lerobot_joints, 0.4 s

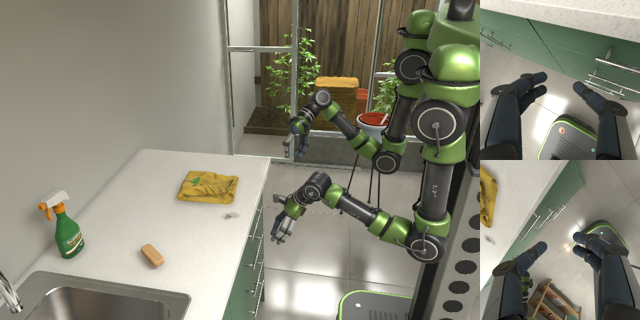R joints 12 0 133 49 -94 140, 475 -179 239, 20 24 -95, -61 -73 -31, 40, tips 0 -29 146, 12 28 147, -12 28 147. L joints -19 -12 120 4 -70 112, 491 154 104, 46 42 -78, 34 -90 -28, 40, tips 0 29 146, 12 -28 146, -12 -28 147. Torso joints 626. Base. Camera 331 1169 994, 22 -84 -50, -97 -23 -5
{"right_j1.pos": 11.7, "right_j2.pos": -0.4, "right_j3.pos": 133.3, "right_j4.pos": 48.7, "right_j5.pos": -93.5, "right_j6.pos": 139.7, "right_grip.pos": 31, "right_thumb_x.pos": 0.0, "right_thumb_y.pos": -29.0, "right_thumb_z.pos": 145.7, "right_index_x.pos": 11.5, "right_index_y.pos": 28.0, "right_index_z.pos": 146.9, "right_middle_x.pos": -11.5, "right_middle_y.pos": 27.5, "right_middle_z.pos": 147.0, "left_j1.pos": -18.9, "left_j2.pos": -11.5, "left_j3.pos": 120.3, "left_j4.pos": 3.5, "left_j5.pos": -70.1, "left_j6.pos": 112.3, "left_grip.pos": 31, "left_thumb_x.pos": 0.0, "left_thumb_y.pos": 28.9, "left_thumb_z.pos": 145.6, "left_index_x.pos": 11.5, "left_index_y.pos": -27.8, "left_index_z.pos": 146.4, "left_middle_x.pos": -11.5, "left_middle_y.pos": -27.8, "left_middle_z.pos": 146.7, "t1.pos": 625.6, "forward.pos": 0.0, "left.pos": 0.0, "turn_left.pos": 0.0}

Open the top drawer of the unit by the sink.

{"right_j1.pos": 11.8, "right_j2.pos": -0.4, "right_j3.pos": 133.3, "right_j4.pos": 48.7, "right_j5.pos": -93.5, "right_j6.pos": 139.7, "right_grip.pos": 32, "right_thumb_x.pos": 0.0, "right_thumb_y.pos": -29.6, "right_thumb_z.pos": 145.7, "right_index_x.pos": 11.5, "right_index_y.pos": 27.6, "right_index_z.pos": 146.8, "right_middle_x.pos": -11.5, "right_middle_y.pos": 27.6, "right_middle_z.pos": 147.0, "left_j1.pos": -24.2, "left_j2.pos": -13.3, "left_j3.pos": 115.5, "left_j4.pos": -6.7, "left_j5.pos": -64.4, "left_j6.pos": 103.1, "left_grip.pos": 31, "left_thumb_x.pos": 0.0, "left_thumb_y.pos": 29.5, "left_thumb_z.pos": 145.6, "left_index_x.pos": 11.5, "left_index_y.pos": -27.5, "left_index_z.pos": 146.3, "left_middle_x.pos": -11.5, "left_middle_y.pos": -28.5, "left_middle_z.pos": 146.7, "t1.pos": 625.6, "forward.pos": -0.2, "left.pos": 0.0, "turn_left.pos": 0.0}
